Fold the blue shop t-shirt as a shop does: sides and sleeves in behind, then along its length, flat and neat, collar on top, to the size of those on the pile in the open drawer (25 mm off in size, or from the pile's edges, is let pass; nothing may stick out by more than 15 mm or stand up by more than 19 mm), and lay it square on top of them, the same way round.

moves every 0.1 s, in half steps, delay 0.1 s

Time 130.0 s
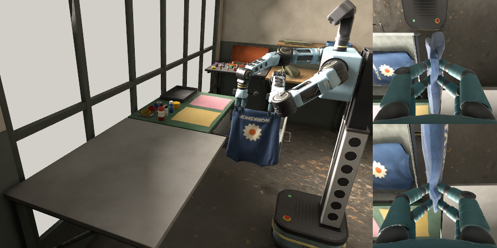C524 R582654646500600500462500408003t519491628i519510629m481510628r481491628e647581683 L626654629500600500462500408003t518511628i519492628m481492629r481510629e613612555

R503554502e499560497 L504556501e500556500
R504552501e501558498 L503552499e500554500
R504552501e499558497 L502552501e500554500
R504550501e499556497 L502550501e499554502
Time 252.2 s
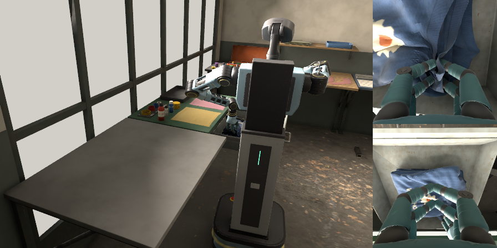C524 R641679707500600500463500407000t519493628i519503626m481505627r481495627e701593670 L586715710512598517445521419000t519511629i519496627m481494628r481508629e512631681

Rt500499501i500501501m500501500r500499500 L491500489495500504500
Rt500496502i500505502m500504502r500495502 L490502486495500504500
L490502486495500504500
L488502485495500504500
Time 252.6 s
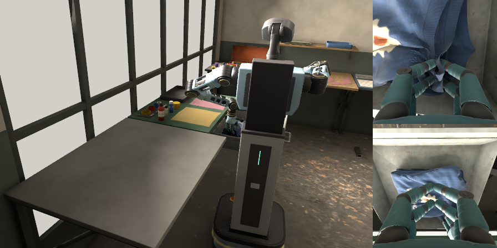C524 R641679707500600500463500407001t519490630i519507628m481508629r481491628e701593670 L584716708510598514445517419000t519511629i519496627m481494628r481508629e511631681

Rt500511494i500486492m500485492r500515492 L488502485495500504500
Rt500522487i500471480m500470479r500530479 L490502486
Rt500524483i500467473m500467472r500533472 L492502487496500502500
Rt500517489i500475482m500474481r500526481 L493500488t499479488i500528479m500530478r500468478
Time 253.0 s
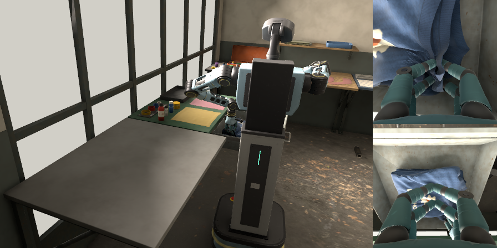C524 R641679707500600500463500407000t519494628i519503626m481505627r481495626e701593670 L582716706508599512444515418000t519511629i519496627m481494628r481508629e510631681

Rt500511494i500483489m500483489r500517489 L494500491t499489495i500514492m500516491r500482491
Rt500505498i500492495m500491495r500509495 Lt499504501i500492502m500494501r500504501
Rt500498501i500501501m500501500r500499501 L499500494t500509502i500485504m500487503r500512502
Rt500496502i500506502m500505502r500495502 L499498494t500514503i500480504m500482503r500516503
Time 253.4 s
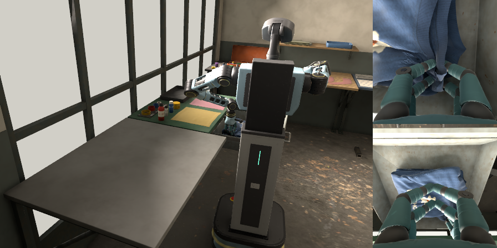C524 R641679707500600500463500407000t519492628i519504626m481506627r481494627e701593670 L582716705508599511444514418008t518514630i519490629m481489629r481512629e510630680

Ri500505502m500504502r500496502 L499498494t500510502i500486503r500513502
Rt500502499i500497498m500496498r500504498 L499498494t500507501i500490501m500491501r500509501
Rt500515492i500479487m500478487r500522487 Lt500503500i500495500r500504500
Rt500525484i500467474m500466473r500534473 L499500494t500504500i500495500m500495500r500505500
